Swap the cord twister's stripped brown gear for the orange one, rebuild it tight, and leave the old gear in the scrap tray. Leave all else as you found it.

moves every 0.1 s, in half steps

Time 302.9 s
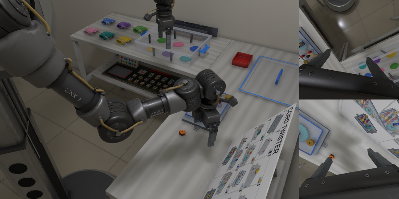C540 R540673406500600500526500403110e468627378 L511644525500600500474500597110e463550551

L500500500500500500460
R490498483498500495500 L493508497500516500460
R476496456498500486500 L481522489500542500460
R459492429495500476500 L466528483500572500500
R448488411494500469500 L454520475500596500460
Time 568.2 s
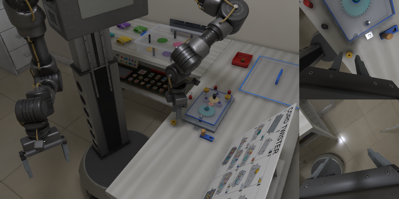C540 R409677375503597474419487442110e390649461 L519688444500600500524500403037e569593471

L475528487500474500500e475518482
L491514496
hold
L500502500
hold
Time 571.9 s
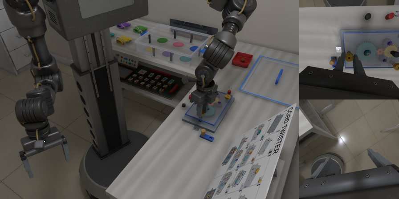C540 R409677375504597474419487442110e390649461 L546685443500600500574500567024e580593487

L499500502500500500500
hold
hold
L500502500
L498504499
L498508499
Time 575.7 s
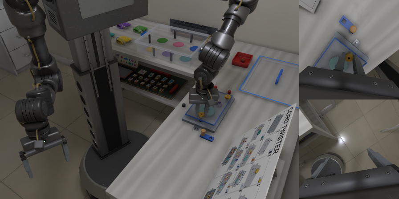C540 R409677375504597474419487442110e390649461 L546688443500600500401500512023e578578476

L500502500500632500500e501504503
L500502500500632500500e501502503
L500502500500630500500e500500500
L500502500500630500500e499498497
L500502500500630500500
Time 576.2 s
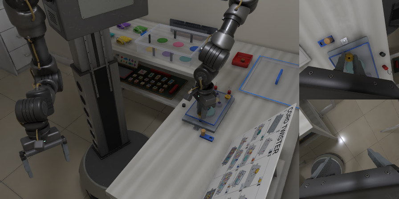C540 R409677375504597474419487442110e390649461 L546688443500600500476500597023e578578476

L500502500500622500500
L500502500500582500500
L500502500500538500500
hold
hold
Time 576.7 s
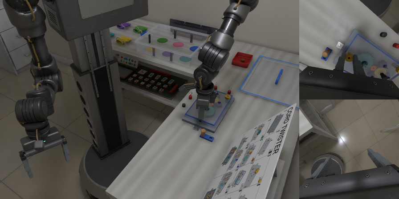C540 R409677375504597474419487442110e390649461 L546688443500600500523500597023e578575473

hold
L500500500
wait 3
L500500500500450500514
L500502500500400500500
L500502500500370500500
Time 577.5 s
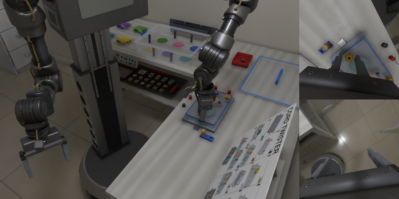C540 R409677375504597474419487442110e390649461 L546688443500600500482500598037e578577475

L499502502500368500500
L500500500500368500500
L500500500500366500500
L500500500500366500500e503524519
L500500500500366500500
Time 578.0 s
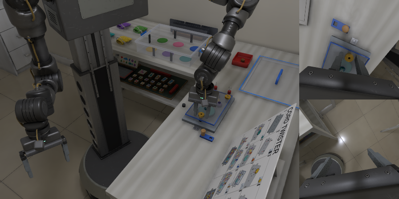C540 R409677375504597474419487442110e390649461 L546688443500600500407500537037e580584481

L500498500500368500500
L500500500500366500500
L500500500500368500500
L500500500500368500500
L498500499501368498500e497522512
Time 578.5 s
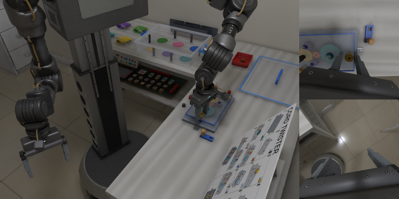C540 R409677375504597474419487442110e390649461 L546688443500600500433500426037e580591486

L500500500501368498500
L500500500500368500500
L500500500500368500500
L499500502500366500500e498508505
L499500502500366500500e498502499
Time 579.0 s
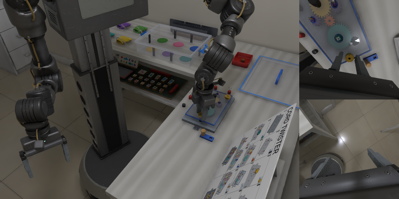C540 R409677375503597474419487442110e390649461 L546688443500600500537500407037e579596488

L499498497500366500500e502492496
L498500499500366500500e500500500
L500498500500368500500e500500500
L499500502500368500500e500502500
L502500501500366500500
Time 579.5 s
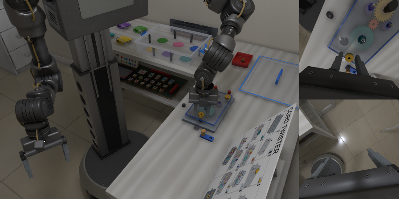C540 R409677375504597474419487442110e390649461 L546688443500600500600500492037e579596488

L500500500500366500500e501498498
L500500500500366500500
L500498500500374500463
L500500500500416500500
L500500500500464500500
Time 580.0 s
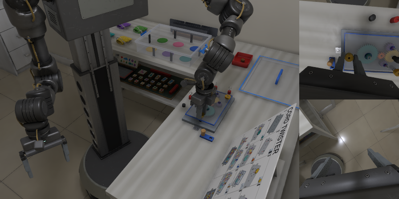C540 R409677375504597474419487442110e390650461 L546688443500600500566500575025e578598489

hold
L500500500500508500500
L500500500500550500500e503486493
L500502500500596500500
L500502500500626500500
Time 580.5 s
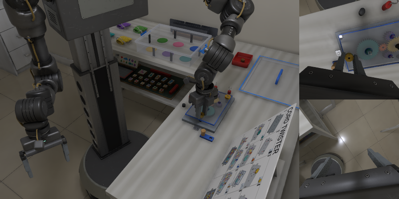C540 R409677375504597474419487442110e390649461 L546688443500600500590500543024e579596488

L500502500500632500500e507474485
L500502500500634500500
L500502500500634500500
L500502500500634500500
L500502500500634500500e501472478
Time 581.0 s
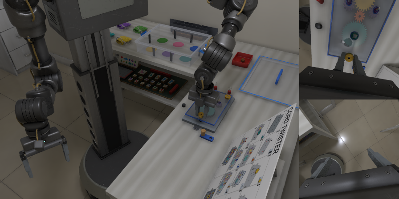C540 R409677375504597474419487442110e390649461 L546688443500600500578500437024e580590485

L500502500500634500500
L500502500500634500500
L500502500500634500500
L500502500500632500500e495472476
L500502500501634498500
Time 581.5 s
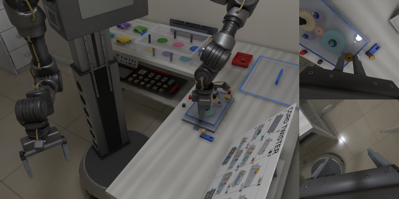C540 R409677375504597474419487442110e390649461 L546688443500600500478500402024e580583480

L500502500501634498500
L500502500500636500500
L500502500500634500500
L500502500500634500500e497486488
L500502500500634500500e499500497
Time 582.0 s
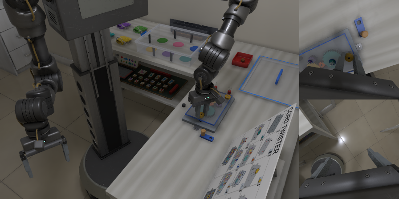C540 R409677375504597474419487442110e390649461 L546688443500600500406500467024e578578475

L500502500500634500500e500502500
L500502500500634500500e501502503
L500502500500634500500e499504502
L500502500500632500500e499504502
L500502500500632500500e499506502
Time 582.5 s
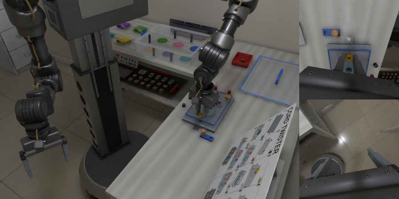C540 R409677375504597474419487442110e390649461 L546688443500600500438500578024e578578476

L500502500500634500500
L500502500500634500500
L500502500500626500500
L500502500500584500500
L500502500500538500500
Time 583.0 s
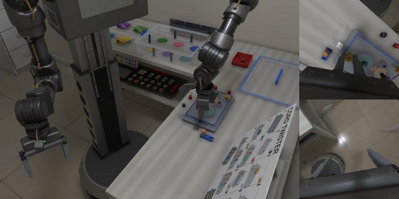C540 R409677375504597474419488442110e390649461 L546688443500600500523500597024e577574473

hold
hold
L500502500500450500513
L500502500500400500500
L500502500500368500500
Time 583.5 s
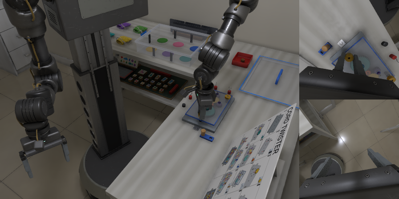C540 R409677375504597474419487442110e390649461 L546688443500600500486500599032e578576474

L500502500500364500500
L500500500500366500500
L500500500500366500500
L500500500500366500500
L502500501500366500500
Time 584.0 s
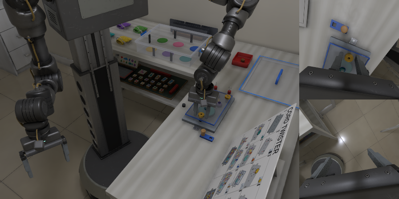C540 R409677375504597474419487442110e390649461 L546689443500600500409500541037e579584481

L500500500500366500500
L500500500500364500500e498524514
L500500500500368500500
L500498500500366500500
L499500502500368500500
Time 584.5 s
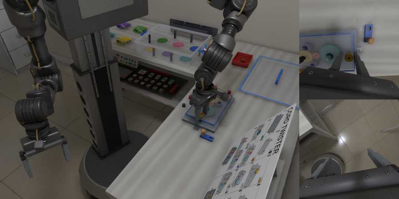C540 R409677375504597474419487442110e390649461 L546688443500600500431500427037e580591485

L500500500500366500500
L500500500500364500500
L500500500500366500500e494522508
L500500500500366500500e497506501
L500500500502368501500
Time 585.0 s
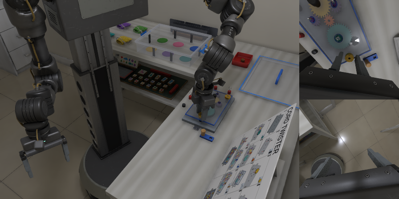C540 R409677375504597474419487442110e390649461 L546689443500600500537500407037e579596489

L498498499500368500500e500496496
L499500502500368500500e501498498
L500500500500366500500e501496498
L500500500500364500500e500500500
L500500500500364500500e501498498
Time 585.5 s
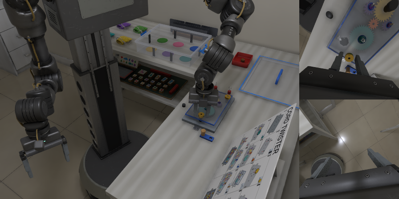C540 R409677375503597474419487442110e390649461 L546688443500600500600500492037e579596488

L500500500500366500500e501498498
L500500500500366500500
L500500500500376500463
L500500500500416500500
hold
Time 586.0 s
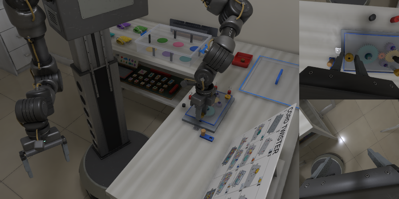C540 R409677375503597474419487442110e390649461 L546688443500600500566500575026e578598489

hold
hold
hold
L500500500500508500500
L500500500500550500500e505486494
L500500500500596500500
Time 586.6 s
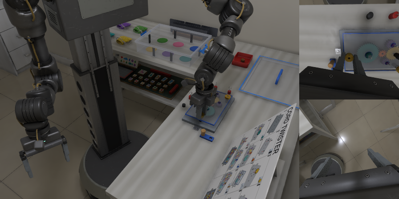C540 R409677375504597474419487442110e390649461 L546689443500600500580500561024e578598489

L500500500500626500500
L500500500500632500500e506474487
L500500500500634500500
L500500500500636500500
L500500500500636500500e504472482
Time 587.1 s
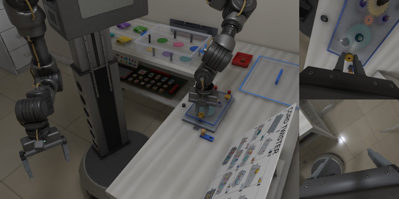C540 R409677375504597474419487442110e390649461 L546689443500600500590500456024e579592486

L500500500500634500500
L500500500500634500500
L500500500500634500500
L500500500500636500500e498470475
L500500500501634498500
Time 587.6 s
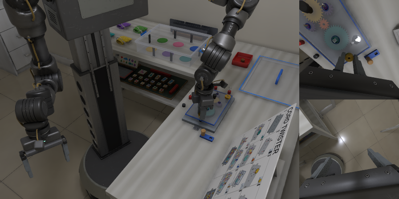C540 R409677376504597474419487442110e390649461 L546689443500600500499500400024e580585482

L500500500501634498500
L500500500500632500500
L500500500500634500500e494472475
L500500500500636500500e497478483
L500500500500636500500
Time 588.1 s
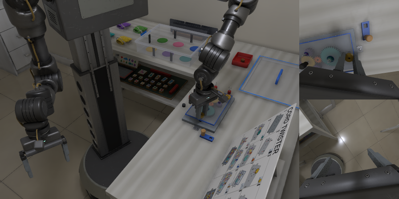C540 R409677375504597474419487442110e390649461 L546689443500600500410500457023e578579476

L500500500500634500500e500500500
L500500500500634500500
L500500500500634500500e502506505
L500500500500634500500e501504503
L500500500500634500500e501504503
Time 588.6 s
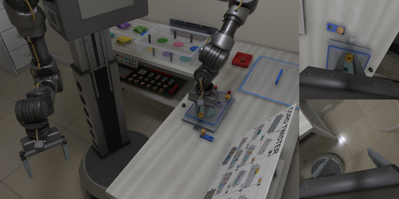C540 R409677375504597474419487442110e390650461 L546689443500600500422500563023e578579476

L500500500500634500500e500500500
L500500500500634500500
L500500500500634500500
L500500500500626500500
L500500500500584500500
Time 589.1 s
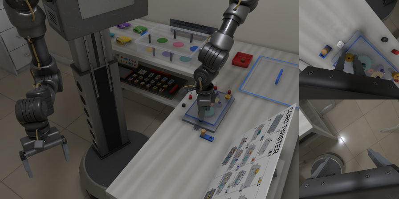C540 R409677375504597474419487442110e390649461 L546689443500600500518500598023e577576473

L500500500500538500500
hold
hold
L500500500500450500514
L500500500500400500500
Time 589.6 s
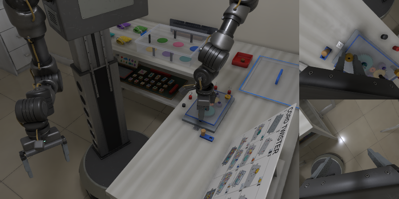C540 R409677375504597474419487442110e390650461 L546689443500600500507500600023e577575473

L500500500500370500500
L500500500500366500500
L500500500500366500500
L500500500500366500500
L499502502500366500500
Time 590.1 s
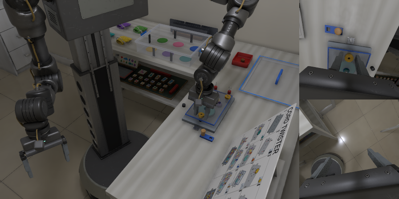C540 R409677375504597474419487442110e390650461 L546689443500600500420500560037e579583479

L500500500500364500500
L500500500500366500500
L500500500500366500500
L499500502500366500500e497524516
L500500500500366500500
